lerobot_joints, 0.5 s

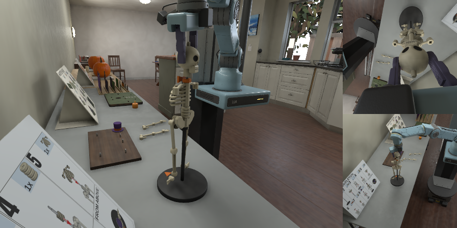R joints 47 60 -6 29 -36 121 -127, 507 -499 356, -7 10 -99, 58 -81 -13, 49. Torso joints 572. Camera 931 -744 363, -86 40 -31, 41 91 2
{"j1.pos": 47.0, "j2.pos": 60.0, "j3.pos": -5.9, "j4.pos": 29.2, "j5.pos": -36.0, "j6.pos": 121.5, "j7.pos": -127.1, "grip.pos": 68, "t1.pos": 572.0}

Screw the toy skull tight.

{"j1.pos": 43.3, "j2.pos": 60.4, "j3.pos": -21.5, "j4.pos": 30.0, "j5.pos": -15.0, "j6.pos": 117.5, "j7.pos": -76.2, "grip.pos": 55, "t1.pos": 572.1}
